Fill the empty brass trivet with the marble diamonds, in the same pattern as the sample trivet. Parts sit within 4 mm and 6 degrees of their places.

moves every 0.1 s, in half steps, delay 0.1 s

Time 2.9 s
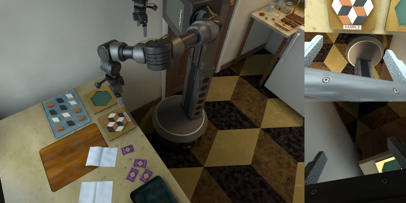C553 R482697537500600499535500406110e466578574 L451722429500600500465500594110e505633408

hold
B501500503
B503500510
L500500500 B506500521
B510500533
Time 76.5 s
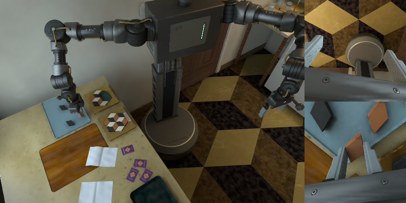C553 R389766433500600500497500600029e384655478 L647728404500600500406500466110e669639457

R532496559500540498500e504500557
R534496561500540498500e506502559
R534494561500538500500
R534494561500538500500
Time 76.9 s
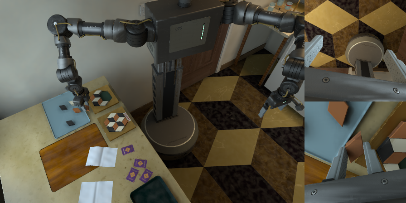C553 R396766445500600500526500597029e385655489 L647728404500600500406500466110e669640457

R534496561502540500500
R534498561502540498500
R534500561500540498500e514500559
R534502561500540500500e516506561
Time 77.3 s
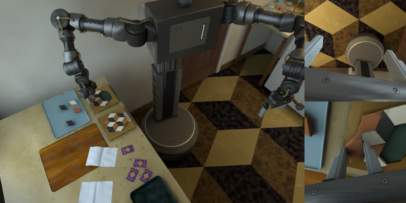C553 R403765459500600500555500584029e388653503 L647728404500600500406500466110e669639457

R534502561500538500500
R531504555500538500500
R527504548500538500500
R519506535500532500500
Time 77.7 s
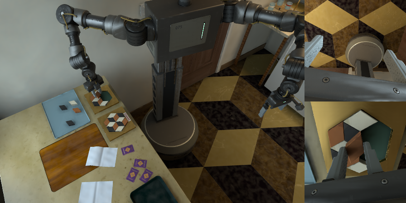C553 R410765471500600500576501565029e392654514 L647728404500600500406500466110e669639457

R513508524502526498500
R507506511
R501502504500506500500
hold
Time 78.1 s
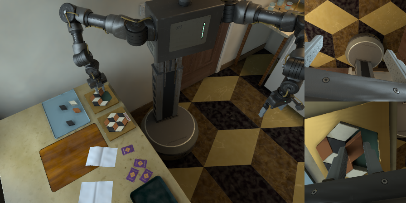C553 R413767475500600500585500553029e393655516 L647728404500600500406500466110e669639457

hold
hold
R502508500
R502516500
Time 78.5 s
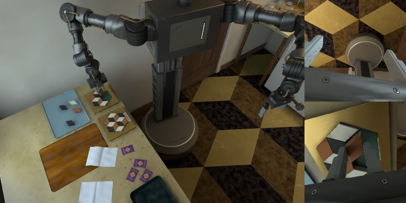C553 R413767475500600500585500552029e393655517 L647728404500600500406500466110e669639457

R498518500
R496514499
R496512501
R498508502
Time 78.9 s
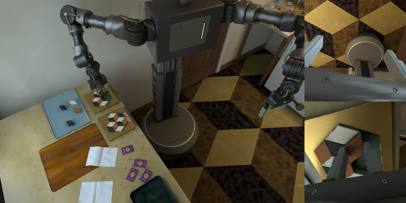C553 R412770475500600500585500552029e393658516 L647728404500600500406500466110e669639457

hold
hold
R500500500
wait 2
R500500500500500500510
R500500500500500500506
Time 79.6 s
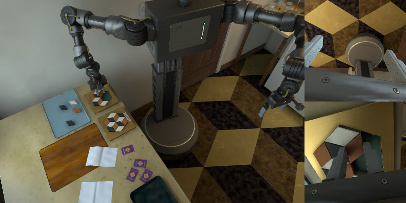C553 R412771475500600500585500552029e393659516 L647728404500600500406500466110e669639457

hold
hold
R500494500500500500504
R500484500
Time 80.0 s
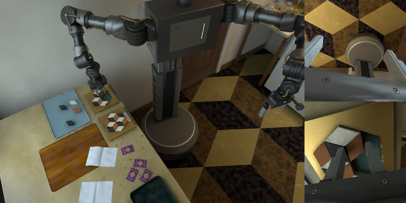C553 R412771475500600500585500552035e393659516 L647728404500600500406500466110e669639457

R495480493500498500509
R486484482500496500500
R473488462500494500500e486494468
R460492444500494500500e481498451
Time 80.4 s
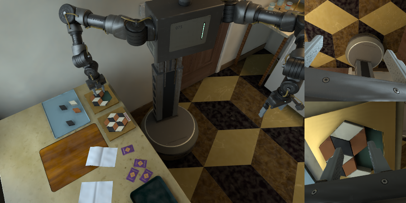C553 R410767472500600500584500554044e392655515 L647728404500600500406500466110e669639457

R450494428500494500500e479500438
R445494419500492500500
R441496415500492500500
R441496417500492500500
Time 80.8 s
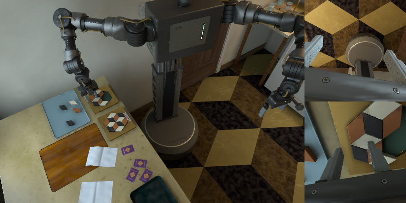C553 R398766456500600500581500559044e387655500 L647728404500600500406500466110e669639457

R441498417500492500500
R443500417500492502500e490510432
R441502415500492502500e492516432
R441504415500492500500
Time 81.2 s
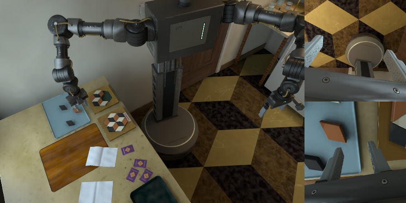C553 R387766440500600500578500563044e385656488 L647728404500600500406500466110e669639457

R445506421500494500500
R448506426498494502500
R458506441498494502500
R469508459500494502500
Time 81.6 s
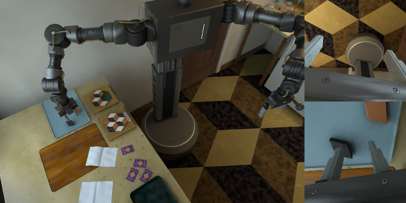C553 R376767425500600500575500566044e384658473 L647728404500600500406500466110e669639457

R483506477500496502500
R493504491
R498500498500498500500
hold
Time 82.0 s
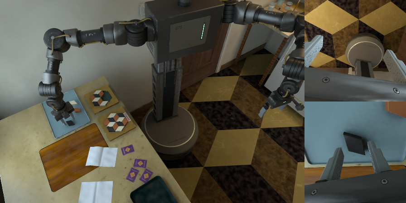C553 R373769420500600500573500568044e385659466 L647728404500600500406500466110e669639457

hold
R500512500
R500524500
R500522500
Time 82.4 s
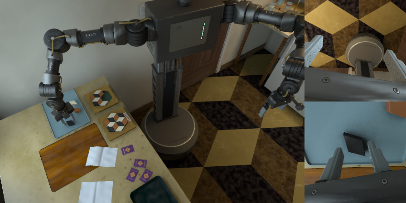C553 R373770420500600500573500569044e385659465 L647728404500600500406500466110e669639457

R500512500
R500504502
hold
hold
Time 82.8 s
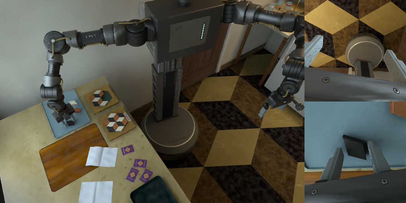C553 R373772420500600500573500569044e385660463 L647728404500600500406500466110e669639457

R500500500500502500474
hold
R500500500500500500500
hold
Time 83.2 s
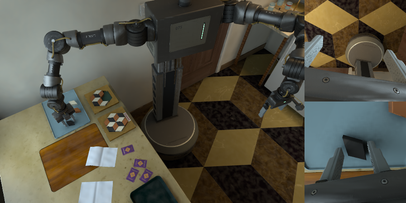C553 R373773420500600500573500568036e385660463 L647728404500600500406500466110e669639457

hold
hold
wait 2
R500486500
R502472502
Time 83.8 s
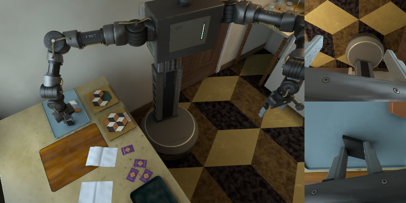C553 R373772420500600500573500568029e385660464 L647728404500600500406500466110e669639457

R514466514500502500500e495492536
R531470527500506500500e493496548
R548482545500508500500e496494558
R564492562500508500500e497496566
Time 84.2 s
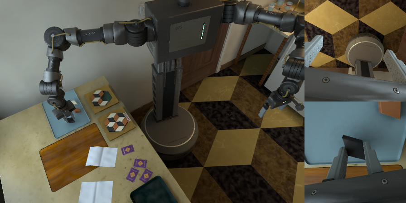C553 R375767423500600500574500567029e385659470 L647728404500600500406500466110e669639457

R576496574500508500500
R584494579500508498500
R585492581500508498500
R583494581500510498500e506494559
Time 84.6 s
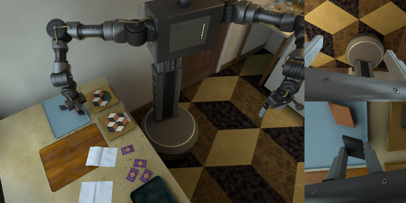C553 R390765437499600500578501563029e385657484 L647728404500600500406500466110e669639457

R583498581500510500500e506500555
R584500579500508498500e505502547
R577502572500508498500e506504541
R566506564502508498500e504510531
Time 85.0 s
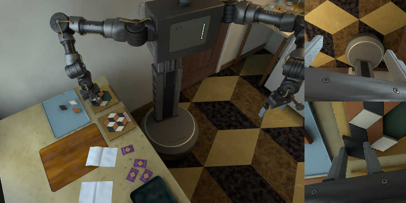C553 R408765453499600499582501557029e386656496 L647728404500600500406500466110e669639457

R552508548502508500500
R534508531500506500500
R518506517
hold
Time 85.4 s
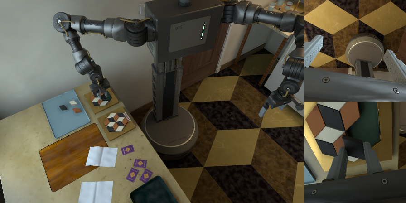C553 R419766463499600500585501553029e387658500 L647728404500600500406500466110e669639457

hold
hold
R498508500
R498516500
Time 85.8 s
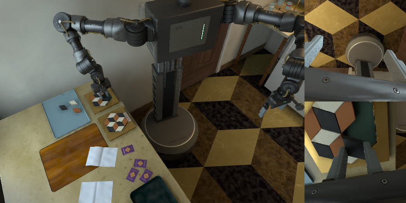C553 R420766464500600500585500552029e387659501 L647728404500600500406500466110e669639457

R498518498
R497516495
R497512495
R500508498
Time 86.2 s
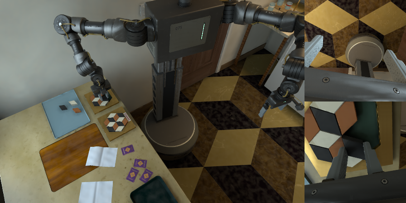C553 R419770463500600500585500553029e387661500 L647728404500600500406500466110e669639457

R502504500
hold
hold
R500500500500500500510
R500500500500500500506
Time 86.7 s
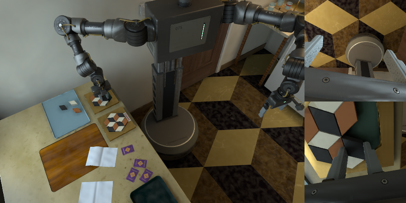C553 R419771463500600500585500553029e387662500 L647728404500600500406500466110e669639457

hold
hold
R500498502500500500505
R500488502
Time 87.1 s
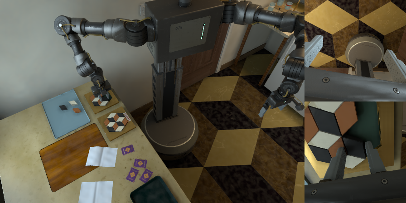C553 R419771463500600500585500553035e387662500 L647728404500600500406500466110e669639457

R496480499500498500505
R482480497500496500500
R462484495500494500500e503482521
R436488493500492500500e505480525
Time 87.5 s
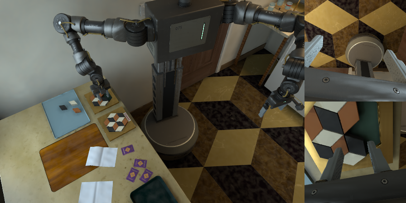C553 R418768463500600500584500554044e387659501 L647728404500600500406500466110e669639457

R414492492500490500500e505480521
R397494487500488500500e504480513
R389496486500488500500e501482504
R389500486500490500500e499488496
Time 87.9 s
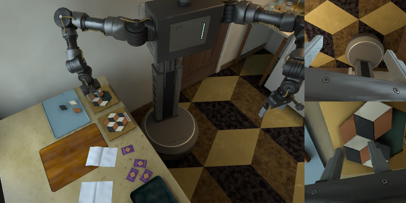C553 R402766462500600500580500559044e389655505 L647728404500600500406500466110e669639457

R389502486500490502500e496496485
R397506487500490502500
R411506489500490500500
R433510490500490500500
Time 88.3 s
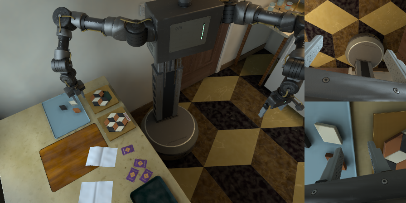C553 R379766459500600500576500565044e388654502 L647728404500600500406500466110e669640457

R454510493500492502500
R476508497
hold
hold
